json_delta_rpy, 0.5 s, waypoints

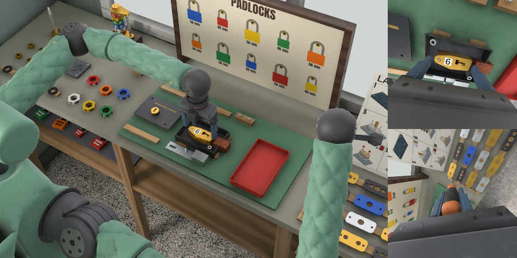R 571 -697 281, 43 0 -90, -75 -55 -36, 29. L 604 -237 65, 0 0 -100, 0 -100 0, 95. Camera -283 -877 1361, 52 39 -76, 54 -84 -6

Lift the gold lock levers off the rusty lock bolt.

{"right": {"position": {"x": -0.3, "y": 0.0, "z": 0.4}, "rotation": {"roll": 0.0, "pitch": -0.1, "yaw": 0.0}, "grip": 0.01}, "left": {"position": {"x": -0.1, "y": -0.8, "z": -33.3}}}
